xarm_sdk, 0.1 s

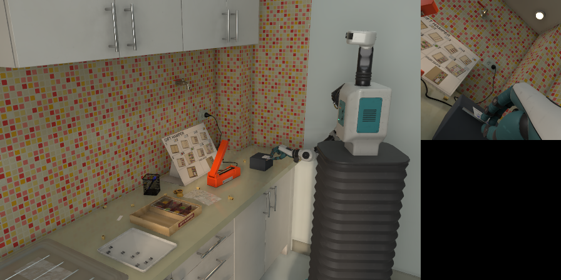R 307 -538 82, 66 -39 -64, 55 -33 77, 1, tips 15 39 124, 24 54 126, 7 55 125, -10 40 66, -21 40 59. Base. Camera 558 1631 860, 6 -95 -29, -100 -6 -2
arm.set_servo_cartesian([307.2, -537.7, 82.1, 130.0, 0.0, 59.5])
arm.set_gripper_position(5)
arm.move_thumb(15.2, 38.8, 124.2)
arm.move_index(24.2, 54.1, 126.1)
arm.move_middle(6.5, 54.7, 125.0)
arm.move_ring(-9.8, 40.2, 66.0)
arm.move_little(-21.3, 39.5, 59.0)
base.move(0.0, 0.0, 0.0)

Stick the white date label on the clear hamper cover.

arm.set_servo_cartesian([306.9, -537.6, 81.4, 130.1, 0.0, 59.5])
arm.set_gripper_position(0)
arm.move_thumb(15.2, 45.8, 121.9)
arm.move_index(22.6, 49.0, 124.2)
arm.move_middle(5.5, 51.6, 124.0)
arm.move_ring(-9.8, 40.2, 63.2)
arm.move_little(-21.3, 39.5, 56.0)
